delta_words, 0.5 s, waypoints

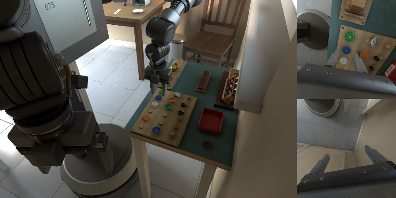R -149 316 178, 0 100 0, 100 0 -1, 110. L 18 546 662, 0 100 0, 91 0 -41, 43. Camera 588, -3 66 75, 100 5 0

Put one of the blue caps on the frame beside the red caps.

R right 0 L down 25 near 1 cw 1
